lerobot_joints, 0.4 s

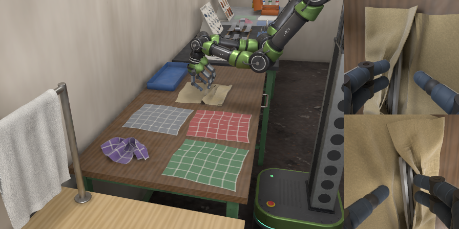R joints -17 25 78 -4 -89 -163, 563 -67 905, -43 1 -90, -90 1 43, 30, tips 0 -24 146, 12 23 147, -12 23 146. L joints -20 27 75 -5 -88 -161, 564 40 905, -43 1 -90, 90 -1 -43, 30, tips 0 24 145, 12 -23 147, -12 -23 147. Torso joints 684. Base. Camera 252 1702 1585, 26 -86 -45, -96 -28 -3
{"right_j1.pos": -16.5, "right_j2.pos": 24.9, "right_j3.pos": 77.7, "right_j4.pos": -3.9, "right_j5.pos": -88.6, "right_j6.pos": -163.2, "right_grip.pos": 24, "right_thumb_x.pos": 0.0, "right_thumb_y.pos": -24.3, "right_thumb_z.pos": 145.9, "right_index_x.pos": 11.5, "right_index_y.pos": 23.0, "right_index_z.pos": 146.5, "right_middle_x.pos": -11.5, "right_middle_y.pos": 23.2, "right_middle_z.pos": 146.4, "left_j1.pos": -19.5, "left_j2.pos": 26.7, "left_j3.pos": 74.8, "left_j4.pos": -5.0, "left_j5.pos": -87.9, "left_j6.pos": -161.5, "left_grip.pos": 24, "left_thumb_x.pos": 0.0, "left_thumb_y.pos": 24.0, "left_thumb_z.pos": 145.3, "left_index_x.pos": 11.5, "left_index_y.pos": -23.0, "left_index_z.pos": 146.6, "left_middle_x.pos": -11.5, "left_middle_y.pos": -23.1, "left_middle_z.pos": 146.5, "t1.pos": 683.7, "forward.pos": 0.0, "left.pos": 0.0, "turn_left.pos": 0.0}

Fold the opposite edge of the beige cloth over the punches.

{"right_j1.pos": -14.8, "right_j2.pos": 22.2, "right_j3.pos": 82.8, "right_j4.pos": -8.3, "right_j5.pos": -73.6, "right_j6.pos": -164.5, "right_grip.pos": 24, "right_thumb_x.pos": 0.0, "right_thumb_y.pos": -24.4, "right_thumb_z.pos": 146.0, "right_index_x.pos": 11.5, "right_index_y.pos": 23.1, "right_index_z.pos": 146.5, "right_middle_x.pos": -11.5, "right_middle_y.pos": 23.3, "right_middle_z.pos": 146.3, "left_j1.pos": -18.2, "left_j2.pos": 23.9, "left_j3.pos": 80.2, "left_j4.pos": -10.0, "left_j5.pos": -72.9, "left_j6.pos": -162.1, "left_grip.pos": 24, "left_thumb_x.pos": 0.0, "left_thumb_y.pos": 24.0, "left_thumb_z.pos": 145.3, "left_index_x.pos": 11.5, "left_index_y.pos": -23.4, "left_index_z.pos": 146.5, "left_middle_x.pos": -11.5, "left_middle_y.pos": -23.2, "left_middle_z.pos": 146.5, "t1.pos": 683.6, "forward.pos": 0.1, "left.pos": 0.2, "turn_left.pos": 0.0}
